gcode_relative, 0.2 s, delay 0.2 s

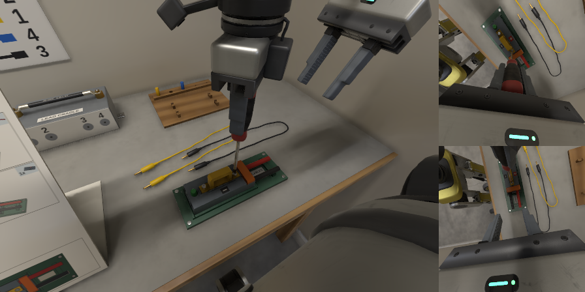R 269 -319 222, 3 47 -88, 100 -6 0, 44. L 286 -182 193, 0 0 -100, 61 -79 -1, 29. Base. Head -30 47. Camera 109 -40 374, 59 -34 -73, -50 -86 0

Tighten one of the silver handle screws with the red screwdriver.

T2 G91 G1 X0.7 Y-0.5 Z-0.3 A0.0 B0.1 C24.6 S0.0
